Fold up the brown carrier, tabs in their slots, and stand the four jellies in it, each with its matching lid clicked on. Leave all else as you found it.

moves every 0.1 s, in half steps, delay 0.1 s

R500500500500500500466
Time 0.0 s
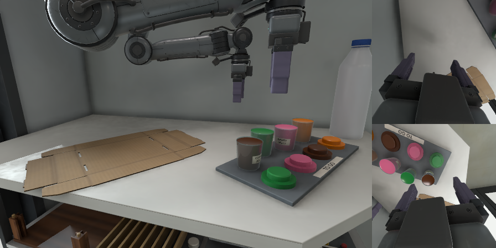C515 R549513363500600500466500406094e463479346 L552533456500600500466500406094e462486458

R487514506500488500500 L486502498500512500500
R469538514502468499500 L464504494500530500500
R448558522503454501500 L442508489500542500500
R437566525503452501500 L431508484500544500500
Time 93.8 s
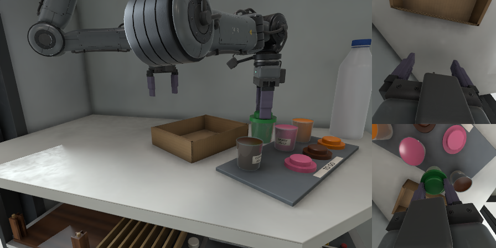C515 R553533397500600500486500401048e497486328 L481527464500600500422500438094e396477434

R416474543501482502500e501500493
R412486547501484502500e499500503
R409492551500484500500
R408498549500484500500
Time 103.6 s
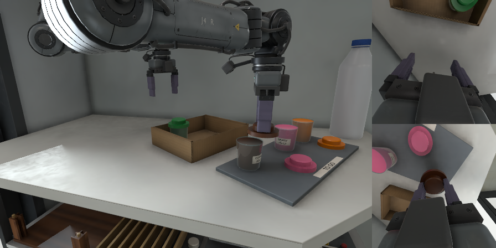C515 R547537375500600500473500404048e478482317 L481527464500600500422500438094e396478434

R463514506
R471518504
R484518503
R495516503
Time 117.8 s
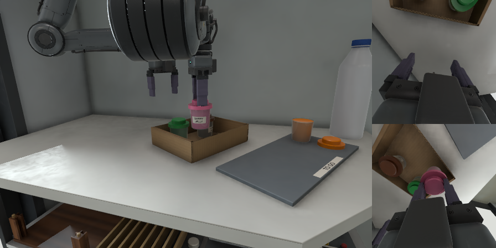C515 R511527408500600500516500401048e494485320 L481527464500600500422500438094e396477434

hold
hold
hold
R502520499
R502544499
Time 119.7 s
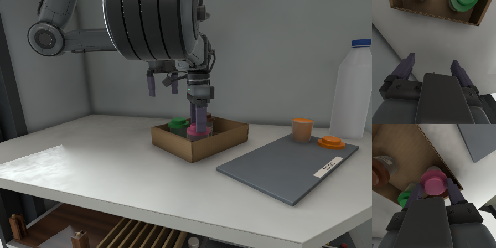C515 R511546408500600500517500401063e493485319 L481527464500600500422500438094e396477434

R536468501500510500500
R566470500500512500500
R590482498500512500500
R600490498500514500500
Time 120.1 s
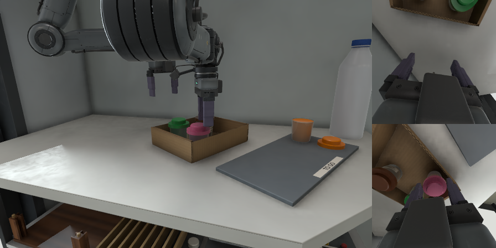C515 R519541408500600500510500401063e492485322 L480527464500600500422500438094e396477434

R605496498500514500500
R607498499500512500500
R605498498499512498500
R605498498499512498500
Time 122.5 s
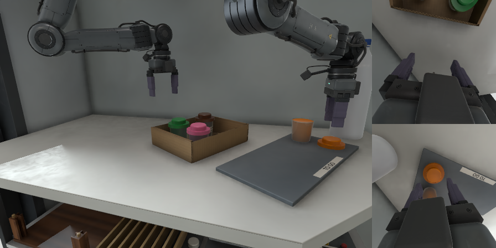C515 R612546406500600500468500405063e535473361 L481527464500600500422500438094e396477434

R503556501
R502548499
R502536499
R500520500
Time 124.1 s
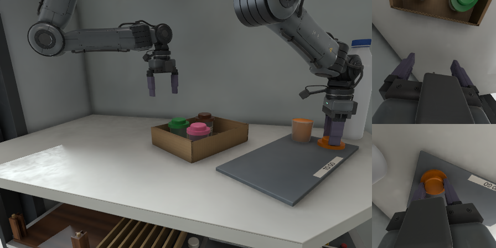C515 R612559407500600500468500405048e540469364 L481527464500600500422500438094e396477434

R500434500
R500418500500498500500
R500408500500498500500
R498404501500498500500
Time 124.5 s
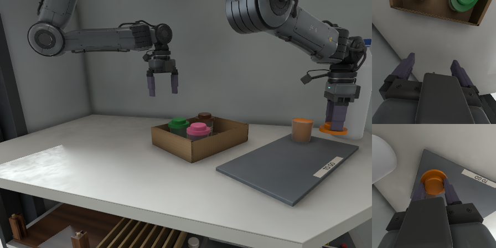C515 R612545407500600501469501405048e535473361 L481527464500600500422500438094e396477434

R493406510498496501500
R485418525
R469456547
R458500561501498502500
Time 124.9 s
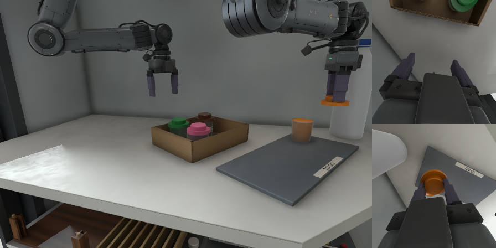C515 R611525409500600500471500404048e534474361 L481527464500600500422500438094e396477434

R466540546501496502500
R484560523
R494558507500498500500
R499542503
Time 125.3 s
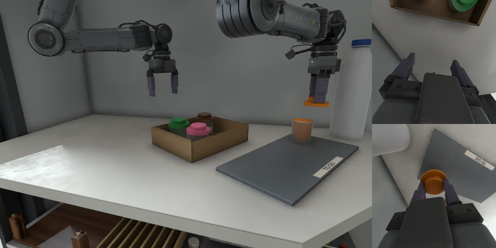C515 R604531418499600500473500404048e532474364 L481527464500600500422500438094e396477434

R500520500
hold
R500500500
R500500500500498500500
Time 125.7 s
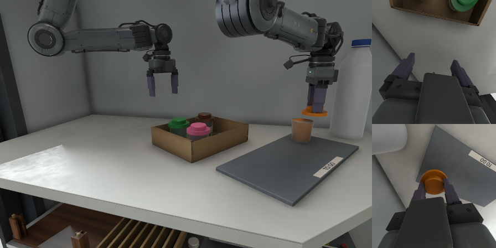C515 R604537419500600500473500404048e531474365 L481527464500600500422500438094e396477434

hold
hold
R484504503
R466508507
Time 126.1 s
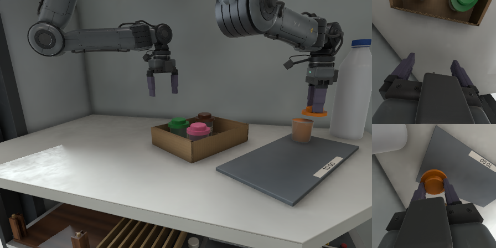C515 R603537419500600500474500403048e531474365 L481527464500600500422500438094e396477434

R462514509
R470518507
R484518503
R496516500
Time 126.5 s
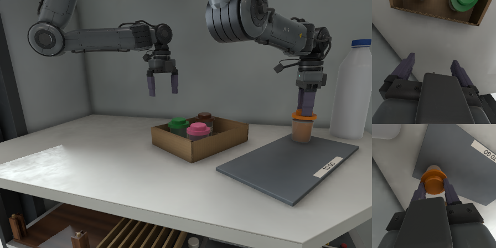C515 R596540420500600500474500403048e527476363 L481527464500600500422500438094e396477434

R500520500
R500524500
R497522497
R496524495
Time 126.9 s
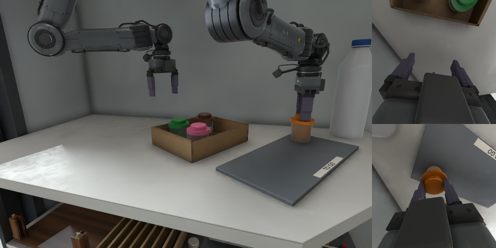C515 R596544420499600500474500403048e527476364 L481527464500600500422500438094e396477434

R496526495
hold
hold
R497502497
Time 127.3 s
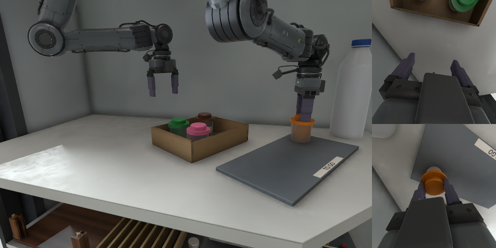C515 R596544420500600500474500403048e526476364 L481527464500600500422500438094e396477434

R500482500
R501458502500496500500
R499440503502492499500
R473438504500490500500
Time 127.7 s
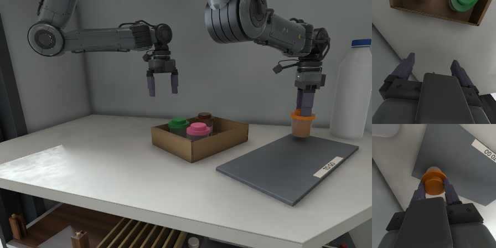C515 R596538420500600500476500403048e526477363 L481527464500600500422500438094e396478434

R447442505500490500500
R426456508500490500500
R411472508498490501500
R405484509500490500500e446520474
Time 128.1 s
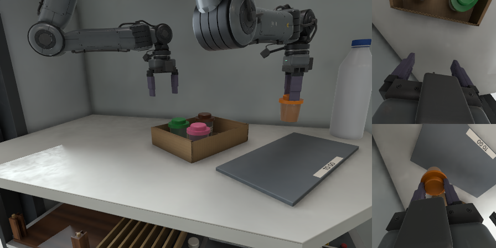C515 R583527421500600500484500401048e520480359 L481527464500600500422500438094e396477434

R405492509500490500500e444518475
R403496510500490500500
R403498510501490502500
R403502510499490503500
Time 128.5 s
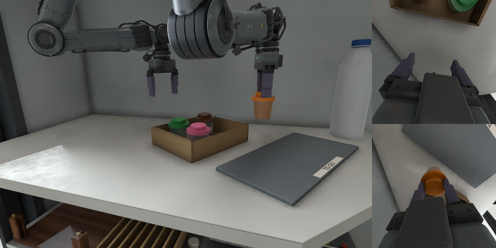C515 R561525424501600501492501400048e509484352 L481527464500600500422500438094e396477434

R405502509498490501500
R409502509500490500500
R417506507501490502500
R439510506501490502500
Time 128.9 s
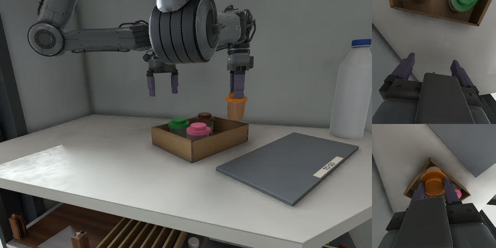C515 R541526425500600500499500400048e502486346 L480527464500600500422500438094e396477434

R460512505500490500500
R481508502500494500500
R494504501
R500500500
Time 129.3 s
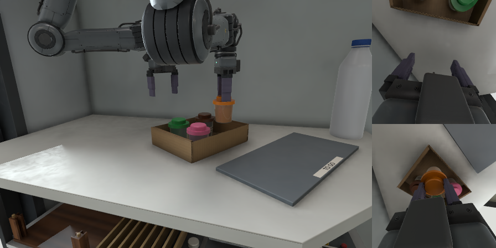C515 R533528426500600500505500400048e499486343 L480527464500600500422500438094e396477434

hold
hold
R500520500
R500544500
R500556500
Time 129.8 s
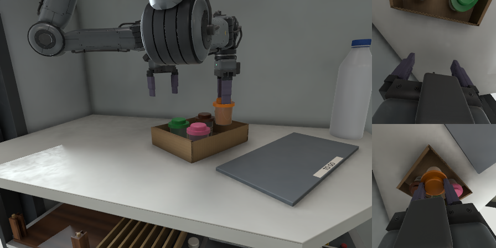C515 R533531426500600500505500400048e499486343 L481527464500600500422500438094e396477434

R502556499
R502550499
R500540500
R498526501
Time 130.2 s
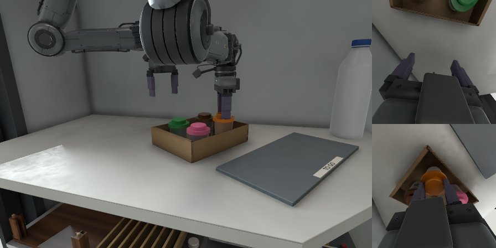C515 R533543426500600500505500400048e498486342 L480527464500600500422500438094e396477434

R500516500500500500515
R500508500
hold
hold
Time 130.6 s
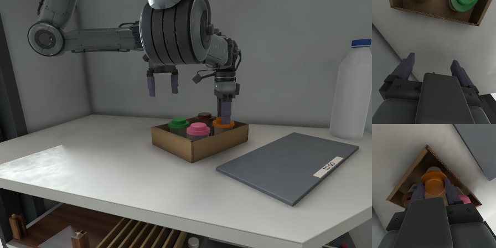C515 R533546426500600500505500400059e498486342 L481527464500600500422500438094e396477434

hold
hold
R500478500
R500454500500500500531
R500436500
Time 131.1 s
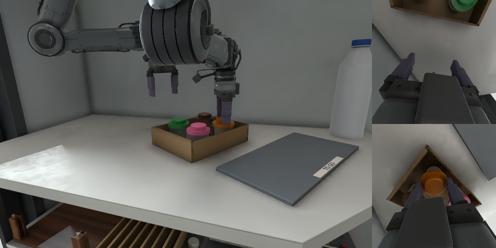C515 R533544426500600500505500400063e498486342 L480527464500600500422500438094e396477434

R499430498
R502436499
R502450499
R500472500
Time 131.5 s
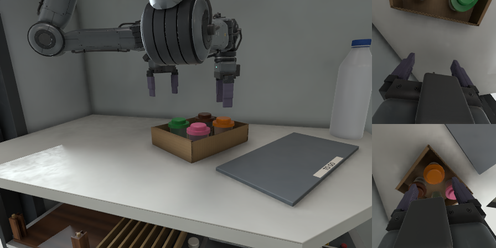C515 R533530426500600500505500400094e499486342 L481527464500600500422500438094e396477434

hold
hold
R500500500
hold
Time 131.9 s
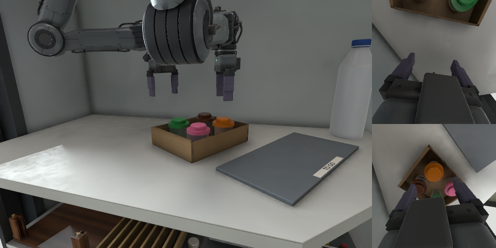C515 R533526426500600500505500400094e499486343 L481527464500600500422500438094e396477434

hold
hold
hold
hold
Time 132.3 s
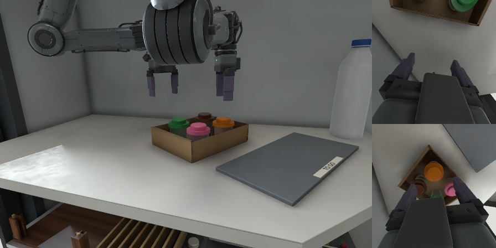C515 R533526426500600500505500400094e499486343 L481527464500600500422500438094e396477434

hold
hold
hold
hold
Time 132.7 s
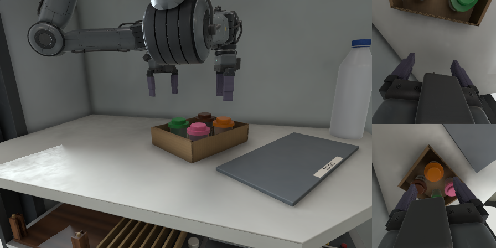C515 R533526426500600500505500400094e499486343 L481527464500600500422500438094e396477434

done
